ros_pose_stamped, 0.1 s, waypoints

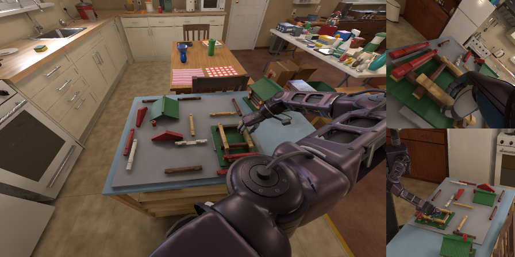R 202 -510 877, 0 3 -100, 65 76 2, 26, tips 12 21 105, 20 60 106, 5 59 105, -9 34 51, -19 35 45. Base. Head -45 49. Camera 104 -59 1356, 47 -46 -76, -70 -71 0
pose: {position: {x: 0.2023, y: -0.5096, z: 0.8769}, orientation: {x: -0.344, y: -0.939, z: -0.013, w: 0.006}}
gripper: {position: 0.0261}
thumb: {thumb_x: 0.0124, thumb_y: 0.0205, thumb_z: 0.1046}
index: {index_x: 0.0200, index_y: 0.0595, index_z: 0.1059}
middle: {middle_x: 0.0055, middle_y: 0.0590, middle_z: 0.1053}
ring: {ring_x: -0.0087, ring_y: 0.0345, ring_z: 0.0505}
little: {little_x: -0.0186, little_y: 0.0347, little_z: 0.0454}
base: {forward: 0.0000, left: 0.0000, turn_left: 0.000}
head: {pan: -0.781, tilt: 0.856}

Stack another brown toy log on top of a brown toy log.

pose: {position: {x: 0.2024, y: -0.5100, z: 0.8815}, orientation: {x: -0.344, y: -0.939, z: -0.013, w: 0.006}}
gripper: {position: 0.0260}
thumb: {thumb_x: 0.0125, thumb_y: 0.0200, thumb_z: 0.1046}
index: {index_x: 0.0200, index_y: 0.0591, index_z: 0.1059}
middle: {middle_x: 0.0054, middle_y: 0.0598, middle_z: 0.1054}
ring: {ring_x: -0.0087, ring_y: 0.0325, ring_z: 0.0535}
little: {little_x: -0.0186, little_y: 0.0337, little_z: 0.0484}
base: {forward: 0.0000, left: 0.0000, turn_left: 0.001}
head: {pan: -0.769, tilt: 0.859}
